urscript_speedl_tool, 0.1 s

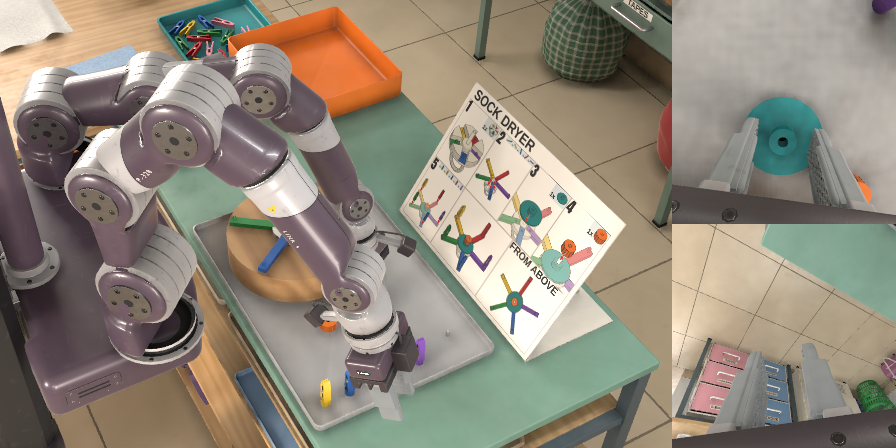R 88 1097 778, 27 96 -8, 38 -2 93, 33. L 73 1357 1179, 19 98 -12, -52 0 -86, 46. Base. Camera 2247, 1 71 71, 100 -1 0

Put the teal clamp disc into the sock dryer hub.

speedl(in_tool([0.000, 0.000, 0.000, 0.00, 0.00, 0.00]), a=5) # right
rq_move(166) # right
speedl(in_tool([-0.001, -0.002, 0.007, 0.00, 0.00, 0.00]), a=5) # left
rq_move(131) # left
set_base([0.000, 0.000, 0.00])
